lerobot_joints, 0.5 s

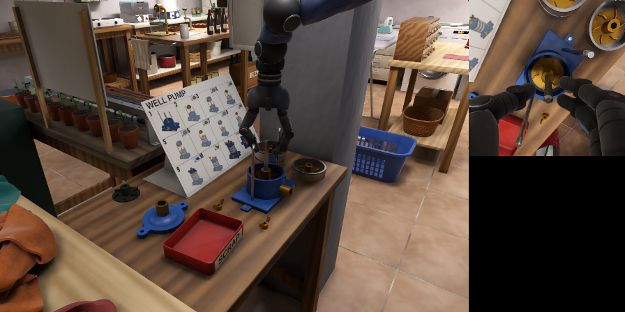R joints 22 130 -37 114 -64 29 -60, 382 -783 154, 1 0 -100, -94 34 -1, 33, tips 0 -29 176, 15 27 178, -15 27 178. Torso joints 465. Base. Camera 682 -1 554, -23 -86 -46, -97 26 -1
{"j1.pos": 21.6, "j2.pos": 130.3, "j3.pos": -37.3, "j4.pos": 113.9, "j5.pos": -64.5, "j6.pos": 29.0, "j7.pos": -59.8, "grip.pos": 22, "thumb_x.pos": 0.0, "thumb_y.pos": -28.6, "thumb_z.pos": 176.1, "index_x.pos": 15.2, "index_y.pos": 27.2, "index_z.pos": 178.0, "middle_x.pos": -15.2, "middle_y.pos": 27.2, "middle_z.pos": 177.5, "t1.pos": 465.1, "forward.pos": 0.0, "left.pos": 0.0, "turn_left.pos": 0.0}

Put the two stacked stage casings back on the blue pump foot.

{"j1.pos": 20.8, "j2.pos": 135.2, "j3.pos": -36.4, "j4.pos": 108.9, "j5.pos": -66.5, "j6.pos": 35.8, "j7.pos": -70.7, "grip.pos": 47, "thumb_x.pos": 0.0, "thumb_y.pos": -50.9, "thumb_z.pos": 176.1, "index_x.pos": 15.2, "index_y.pos": 49.3, "index_z.pos": 178.0, "middle_x.pos": -15.2, "middle_y.pos": 49.4, "middle_z.pos": 177.5, "t1.pos": 464.9, "forward.pos": 0.0, "left.pos": 0.0, "turn_left.pos": 0.0}
